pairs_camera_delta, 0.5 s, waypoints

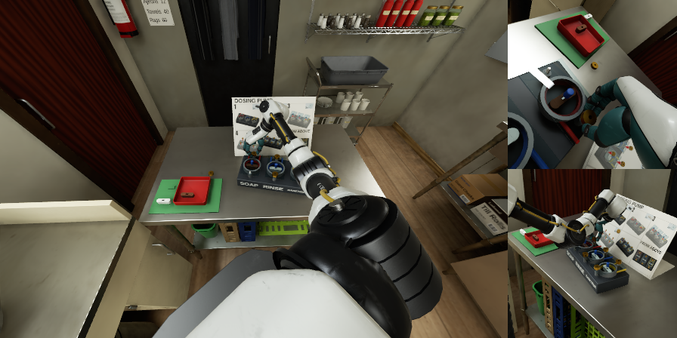R 1 -78 816, 0 64 77, -98 16 -13, 17, tips 13 31 124, 24 63 125, 6 62 125, -10 43 56, -22 42 51. Base. Head -40 50. Camera 682, 0 -64 -77

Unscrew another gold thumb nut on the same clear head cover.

position x=+1 y=+1 z=-1 rotation rx=-0.1 ry=+6.6 rz=+7.4 grip=-13 thumb thumb_x=-1 thumb_y=-1 thumb_z=+0 index index_x=+0 index_y=+1 index_z=+0 middle middle_x=+0 middle_y=+1 middle_z=+0 ring ring_x=+0 ring_y=+0 ring_z=+0 little little_x=+0 little_y=+0 little_z=+0 | base forward=+0 left=+0 turn_left=+0.1
